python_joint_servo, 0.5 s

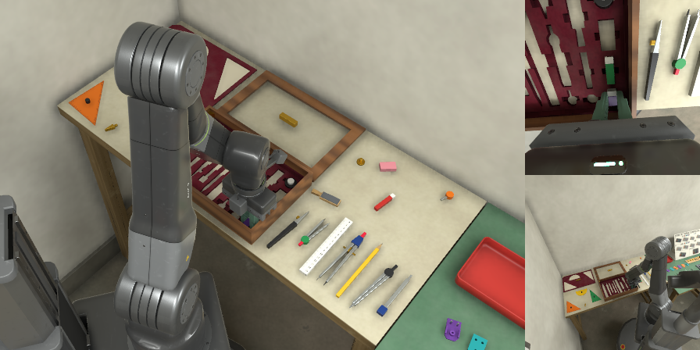R joints -56 25 123 0 32 21, 272 202 25, 0 0 -100, 58 -82 0, 15. Torso joints 370. Base. Camera 109 -518 1148, 16 59 -79, 97 -25 0
arm.servo_j([-0.984, 0.441, 2.143, -0.001, 0.561, 0.368])
arm.gripper.move(0.015)
torso.move(0.370)
base.move(0.000, 0.000, 0.000)

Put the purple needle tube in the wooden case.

arm.servo_j([-0.984, 0.441, 2.144, -0.001, 0.560, 0.368])
arm.gripper.move(0.030)
